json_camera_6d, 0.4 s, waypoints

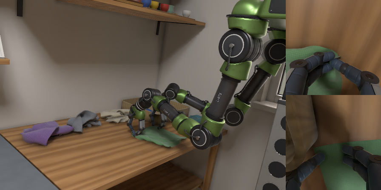R 82 177 1521, -13 96 23, 72 25 -64, 32, tips 0 -25 146, 12 24 147, -12 25 147. L -43 203 1359, -13 96 23, -84 -23 49, 0, tips 0 4 140, 12 -6 143, -12 -6 144. Base. Camera 533, 13 -96 -23
{"right": {"position": [0.082, 0.177, 1.521], "rotation": [0.680, -0.086, 0.728, 0.722, 0.250, -0.645], "gripper": 0.032, "thumb": [0.000, -0.025, 0.146], "index": [0.012, 0.024, 0.147], "middle": [-0.012, 0.025, 0.147]}, "left": {"position": [-0.043, 0.203, 1.359], "rotation": [-0.530, 0.134, -0.837, -0.838, -0.231, 0.494], "gripper": 0.000, "thumb": [0.000, 0.004, 0.140], "index": [0.012, -0.006, 0.143], "middle": [-0.012, -0.006, 0.144]}, "base": [0.000, 0.000, 0.000]}

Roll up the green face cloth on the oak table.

{"right": {"position": [0.082, 0.181, 1.522], "rotation": [0.679, -0.085, 0.729, 0.723, 0.251, -0.644], "gripper": 0.017, "thumb": [0.000, -0.016, 0.143], "index": [0.012, 0.016, 0.144], "middle": [-0.012, 0.017, 0.145]}, "left": {"position": [-0.043, 0.204, 1.360], "rotation": [-0.530, 0.135, -0.837, -0.838, -0.231, 0.494], "gripper": 0.000, "thumb": [0.000, -0.010, 0.133], "index": [0.012, 0.006, 0.138], "middle": [-0.012, 0.007, 0.137]}, "base": [0.000, 0.000, 0.000]}
